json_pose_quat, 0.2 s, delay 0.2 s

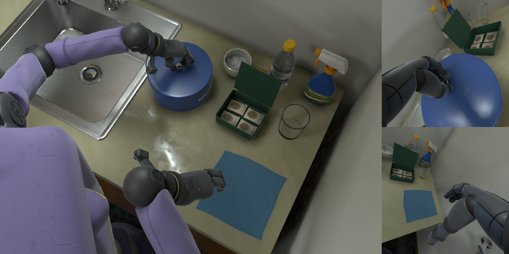R 414 13 295, 0 0 -100, 100 0 0, 83, tips 17 -11 104, 26 92 107, 7 92 107. L 481 442 114, 1 -3 -100, -99 -13 0, 10, tips 18 -33 105, 26 -59 106, 7 -59 106. Camera 349 -228 1161, 10 41 -91, 96 -28 -2
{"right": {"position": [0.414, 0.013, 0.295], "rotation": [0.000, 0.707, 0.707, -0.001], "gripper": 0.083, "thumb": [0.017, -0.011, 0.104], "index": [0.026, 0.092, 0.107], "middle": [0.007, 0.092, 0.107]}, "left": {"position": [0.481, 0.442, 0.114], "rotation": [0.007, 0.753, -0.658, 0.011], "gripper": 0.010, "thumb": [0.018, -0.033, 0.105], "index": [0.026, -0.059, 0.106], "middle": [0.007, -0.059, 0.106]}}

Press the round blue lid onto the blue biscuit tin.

{"right": {"position": [0.413, 0.013, 0.295], "rotation": [0.000, 0.707, 0.707, 0.000]}, "left": {"position": [0.480, 0.442, 0.093], "rotation": [0.007, 0.753, -0.658, 0.010], "gripper": 0.000, "thumb": [0.013, -0.066, 0.085], "index": [0.026, -0.034, 0.093], "middle": [0.007, -0.045, 0.101]}}
